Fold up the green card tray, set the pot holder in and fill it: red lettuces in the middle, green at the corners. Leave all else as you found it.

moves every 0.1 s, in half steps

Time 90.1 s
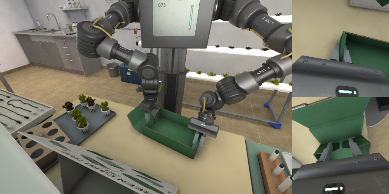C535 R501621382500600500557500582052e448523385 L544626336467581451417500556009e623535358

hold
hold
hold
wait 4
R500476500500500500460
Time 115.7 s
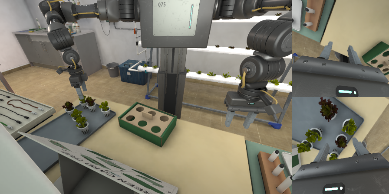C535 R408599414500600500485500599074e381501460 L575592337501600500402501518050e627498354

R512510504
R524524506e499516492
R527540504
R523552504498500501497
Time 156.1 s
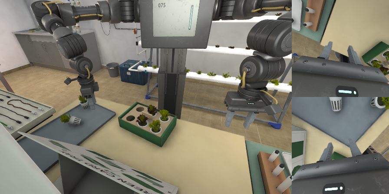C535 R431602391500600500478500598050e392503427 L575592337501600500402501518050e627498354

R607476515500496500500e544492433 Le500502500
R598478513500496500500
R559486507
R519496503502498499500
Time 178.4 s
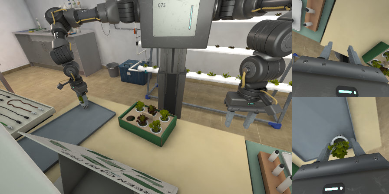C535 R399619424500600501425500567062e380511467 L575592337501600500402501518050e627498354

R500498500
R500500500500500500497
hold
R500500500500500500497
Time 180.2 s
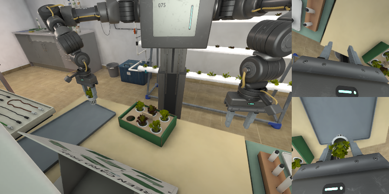C535 R422602411500600500412500547052e382507452 L575592337501600500402501518050e627498354

R599476445500472500500e540486379
R599474445500470500500e546484383
R601474445499470498500e555484385
R600476447499470498500
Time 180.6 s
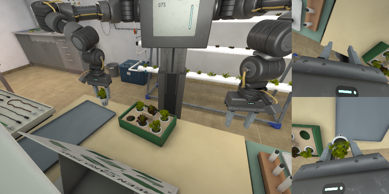C535 R442597399500600500404500527052e392504427 L575592337501600500402501518050e627497354

R600476447500470500500e572474394
R597474446500470500500e584462398
R597474446500470500500e588460407
R595474447500472500500
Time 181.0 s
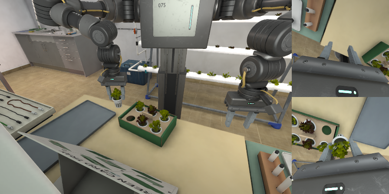C535 R463591388499600500400499505052e409497405 L575591337501600500402501518050e627497354

R582480457502476499500
R564484466499480498500
R537490479499488498500
R516496491
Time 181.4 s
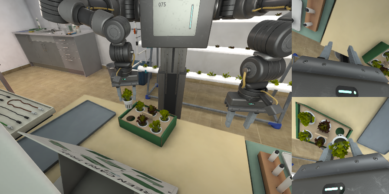C535 R475589381500600500400500493052e421494396 L576592337501600500402501518050e627497354

hold
hold
hold
hold
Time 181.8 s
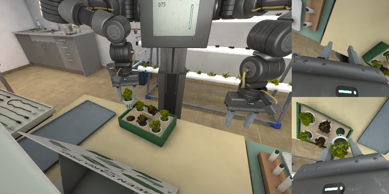C535 R475588381500600500400500493052e422494395 L575592337501600500402501518050e627497354

R499518498
R499540498
R498558501
R499566498
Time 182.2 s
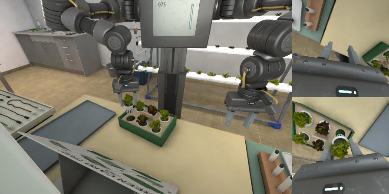C535 R475598381500600500400500493052e422500395 L575592337501600500402501518050e627497354

R499572498
R500576500
R501570502e510550498
R501558502e508540499
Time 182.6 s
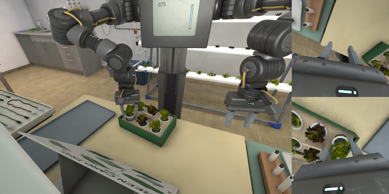C535 R475613381500600500400500493052e424512394 L575592337501600500402501518050e627497354

R498540501e504528500
R500522500498500501509
R500508500
hold
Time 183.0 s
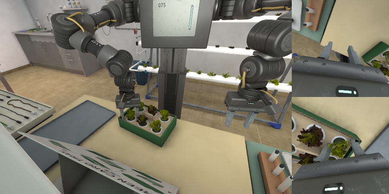C535 R475617381500600500400500493061e425516394 L575592337501600500402501518050e627498354

hold
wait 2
R500482500
R501456502
R500430500
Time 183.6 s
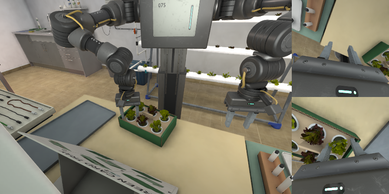C535 R475613381500600500400500493061e424513394 L575592337501600500402501518050e627498354

R501418502500500500519
R500418511
R500424522
R499432539e493444509
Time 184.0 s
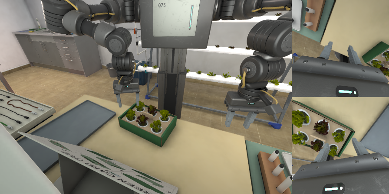C535 R475596383500600499400500493080e422501395 L575592337501600500402501518050e627498354

R499442556e489450511
R500448569e496448510
R500452569e503436507
R499460563e507444506
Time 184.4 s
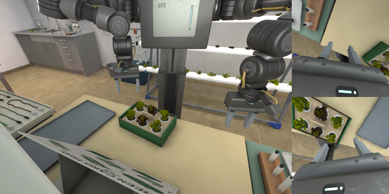C535 R475585396500600499400500493080e420489397 L575592337501600500402501518050e627498354

R500468549
R501482530
R501492513
hold
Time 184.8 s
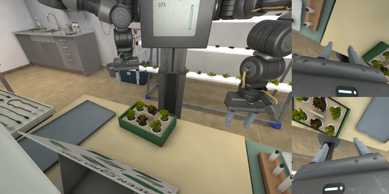C535 R475580403500600499400500493080e421484398 L575592337501600500402501518050e627498354

hold
hold
hold
R500498500
hold
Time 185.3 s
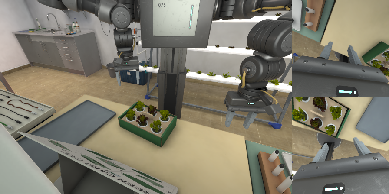C535 R475580403500600500400500493080e421484398 L575592337501600500402501518050e627498354

hold
hold
hold
hold
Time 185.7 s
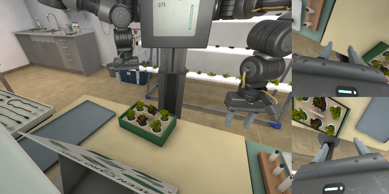C535 R475580403500600500400500493080e421483398 L575592337501600500402501518050e627498354

hold
hold
hold
hold
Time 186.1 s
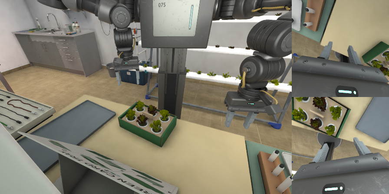C535 R475580403500600500400500493080e421483398 L575592337501600500402501518050e627498354

done
